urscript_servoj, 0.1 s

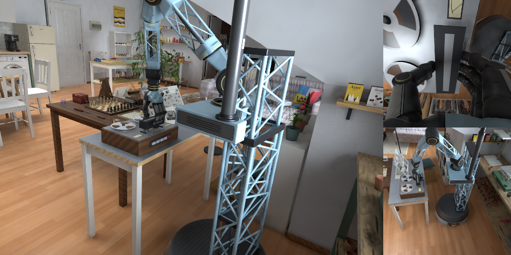R joints -35 40 -40 128 56 31 123, 557 5 169, 0 0 -100, -99 -13 0, 48, tips 0 -36 175, 30 35 178, 0 35 178, -30 35 178. Torso joints 592. Base. Camera -507 1002 630, 57 -75 -33, -78 -63 8
servoj([-0.6077, 0.7067, -0.7047, 2.2408, 0.9699, 0.5347, 2.1511])
rq_move(175)
set_thumb([0.000, -0.036, 0.175])
set_index([0.030, 0.035, 0.178])
set_middle([0.000, 0.035, 0.178])
set_ring([-0.030, 0.035, 0.178])
set_torso([0.592])
set_base([0.000, 0.000, 0.0000])

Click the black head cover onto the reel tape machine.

servoj([-0.5873, 0.7245, -0.6787, 2.2378, 0.9951, 0.5194, 2.1304])
rq_move(200)
set_thumb([0.000, -0.007, 0.166])
set_index([0.030, 0.018, 0.174])
set_middle([0.000, 0.019, 0.174])
set_ring([-0.030, 0.019, 0.174])
set_base([0.000, 0.000, -0.0002])
